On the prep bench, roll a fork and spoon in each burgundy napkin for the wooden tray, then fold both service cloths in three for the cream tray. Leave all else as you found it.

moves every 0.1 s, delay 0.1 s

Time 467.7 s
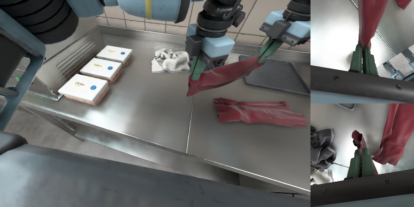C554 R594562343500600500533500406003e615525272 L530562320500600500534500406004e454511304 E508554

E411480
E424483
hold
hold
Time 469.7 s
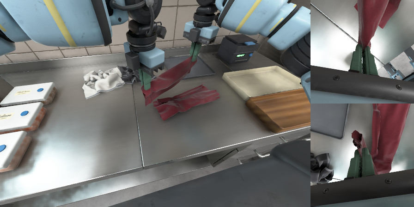C549 R544563369500600500567500426003e589527312 L494564323500600500567500426004e428512278 E486549

B505468463
B505466460
B505464458
B506463457
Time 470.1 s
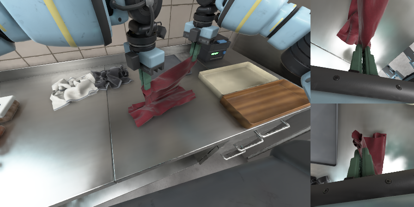C549 R544563369500600500567500426003e588527312 L494564323500600500567500426004e428512277 E486549

B506463456
B506463456
B506463457
B505463457
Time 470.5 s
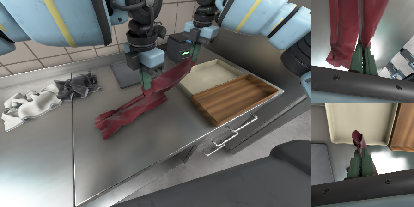C549 R544563369500600500567500426003e588527311 L494564323500600500567500426004e428512277 E486549

B505464458
B505466460
B505468462
B505470465
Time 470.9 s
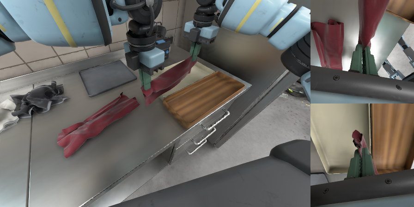C549 R544564369500600500567500426003e588527312 L494564323500600500567500426004e428512277 E486549

B505472468
B504475471
B504479475
B503483479
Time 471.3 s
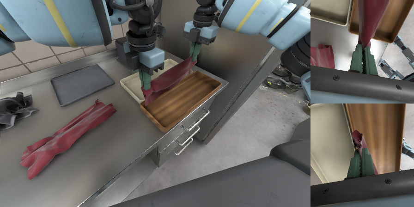C549 R544564369500600500567500426003e589527311 L494564323500600500567500426004e428512277 E486549

B502486484
B502490488
B502494493
hold
